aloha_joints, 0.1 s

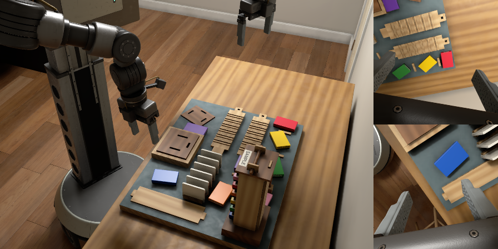R joints 105 15 -118 102 -58 3 -104, 537 -107 1001, 12 9 -99, 98 16 13, 71. L joints 129 32 -129 95 -72 31 146, 550 313 1177, 0 0 -100, 0 100 0, 110. Torso joints 816. Base. Camera 1267 -574 1756, -58 50 -64, 65 76 0
[2.254, 0.556, -2.244, 1.650, -1.257, 0.544, 2.555, 1.00, 1.824, 0.269, -2.061, 1.774, -1.015, 0.046, -1.821, 0.65, 0.816, 0.000, 0.000, 0.000]

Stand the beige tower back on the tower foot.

[2.254, 0.556, -2.244, 1.649, -1.257, 0.544, 2.555, 1.00, 1.744, 0.282, -2.053, 1.649, -1.000, 0.003, -1.656, 0.65, 0.816, 0.000, 0.000, 0.000]
